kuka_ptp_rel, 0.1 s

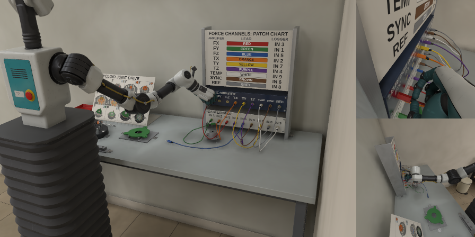R joints 44 17 55 -22 -70 93, 636 -496 168, 48 0 -88, 0 -100 0, 0, tips 18 36 107, 21 53 108, 6 45 63, -10 43 57, -22 42 51. Torso joints 439. Base. Camera -925 -1055 736, 84 41 -36, 42 -91 -5

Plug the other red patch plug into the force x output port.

PTP_REL {A1 -1.22, A2 0.43, A3 2.13, A4 0.68, A5 -0.89, A6 -0.33}
GRIP(0.5)
SET_base({forward 0.0, left 0.0, turn_left 0.07})
